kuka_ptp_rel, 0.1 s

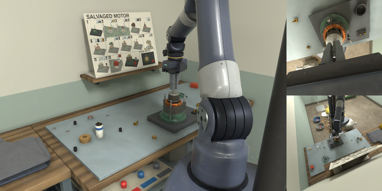R joints 52 31 84 0 65 -32, 341 -357 183, 0 0 -100, -33 -94 0, 10. Torso joints 534. Base. Camera -30 577 514, 46 -82 -35, -87 -49 0

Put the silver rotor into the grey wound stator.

PTP_REL {A1 0.06, A2 0.92, A3 0.74, A4 0.00, A5 -1.66, A6 -0.06}
GRIP(0.4)
